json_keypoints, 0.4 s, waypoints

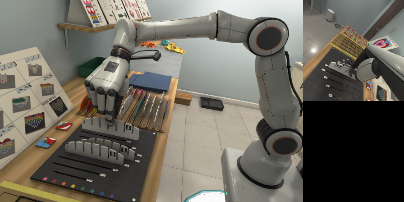R 621 173 958, 0 8 -100, 4 100 8, 0, tips 22 57 176, 24 77 178, 9 64 89, -15 61 79, -31 60 72. Base. Camera 407 641 1302, 17 -87 -46, -96 -25 12
{"arm": {"points": [620.9, 163.2, 1077.5, 621.0, 163.1, 957.1, 621.7, 183.1, 958.7], "thumb": [21.6, 57.2, 176.3], "index": [23.8, 76.8, 178.1], "middle": [9.3, 63.8, 89.0], "ring": [-14.7, 60.8, 79.1], "little": [-31.3, 59.6, 71.8]}, "base": [0.0, 0.0, 0.000]}

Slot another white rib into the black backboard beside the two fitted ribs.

{"arm": {"points": [620.4, 164.6, 1043.9, 619.8, 165.3, 923.5, 620.5, 185.2, 925.3], "thumb": [22.7, 71.0, 171.2], "index": [25.8, 63.0, 173.1], "middle": [9.2, 63.8, 89.8], "ring": [-14.3, 60.6, 79.5], "little": [-30.7, 59.5, 71.8]}, "base": [0.0, 0.1, 0.000]}
